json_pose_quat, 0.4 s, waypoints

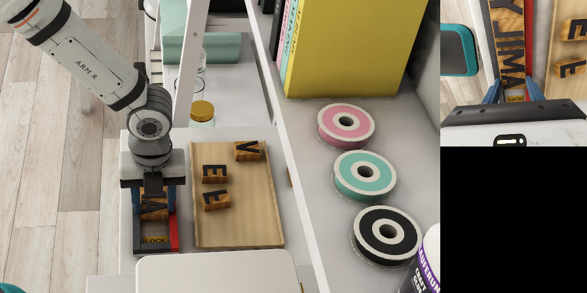R 584 36 37, 2 0 -100, 99 12 2, 50. Camera 654 -685 893, 4 72 -70, 100 0 6
{"arm": {"position": [0.584, 0.036, 0.037], "rotation": [0.007, 0.664, 0.748, 0.006], "gripper": 0.050}}

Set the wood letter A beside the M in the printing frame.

{"arm": {"position": [0.584, 0.037, 0.036], "gripper": 0.065}}
